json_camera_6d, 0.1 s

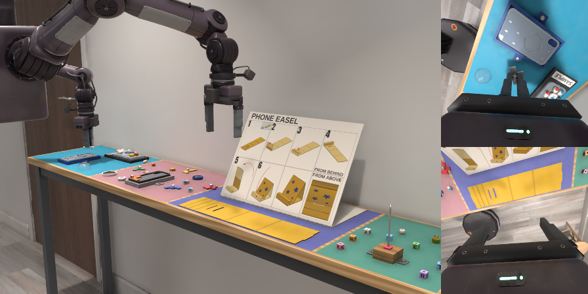R 8 -45 1312, 1 98 20, 61 15 -78, 110. L -558 -14 2064, 2 98 20, 34 -20 92, 10. Base. Camera 1285, -1 -98 -20
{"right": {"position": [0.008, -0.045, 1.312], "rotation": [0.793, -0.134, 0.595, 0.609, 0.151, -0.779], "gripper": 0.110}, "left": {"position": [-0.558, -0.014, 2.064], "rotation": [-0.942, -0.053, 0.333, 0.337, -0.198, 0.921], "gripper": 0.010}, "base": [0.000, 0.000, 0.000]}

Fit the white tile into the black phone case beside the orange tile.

{"right": {"position": [0.010, -0.043, 1.310], "rotation": [0.793, -0.133, 0.595, 0.609, 0.153, -0.778], "gripper": 0.110}, "left": {"position": [-0.556, -0.014, 2.062], "rotation": [-0.941, -0.056, 0.333, 0.337, -0.198, 0.920], "gripper": 0.000}, "base": [0.014, -0.035, 0.012]}
